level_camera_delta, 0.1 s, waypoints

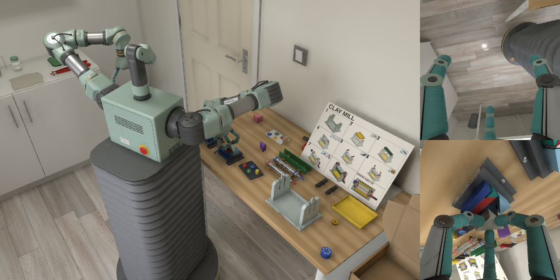R 54 1118 1439, 35 93 9, 60 -30 74, 20, tips 0 -18 133, 16 8 133, -15 8 132. L -436 883 1655, 0 100 0, 82 0 -57, 142, tips 0 82 147, 71 -41 147, -71 -41 147. Base. Camera 1187, -2 60 80, 100 4 0

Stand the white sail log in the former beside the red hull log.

R501502501501499503485t500503499i495498497m503498499 L501500500500500500500 B500500500
